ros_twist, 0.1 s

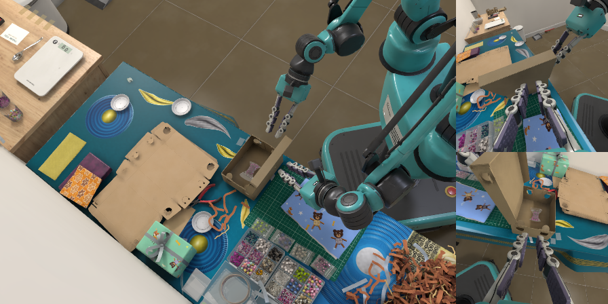R 490 23 80, 50 50 -71, 71 -71 0, 20. L 481 192 147, 44 -69 -58, -84 -54 0, 18. Camera 551 635 1241, 7 -44 -90, -98 13 -14

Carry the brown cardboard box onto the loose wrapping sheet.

right_twist: {linear: {x: 0.000, y: 0.000, z: 0.000}, angular: {x: 0.00, y: 0.00, z: 0.00}}
right_gripper: {position: 0.020}
left_twist: {linear: {x: 0.087, y: -0.084, z: 0.018}, angular: {x: -0.04, y: 0.00, z: -0.57}}
left_gripper: {position: 0.018}
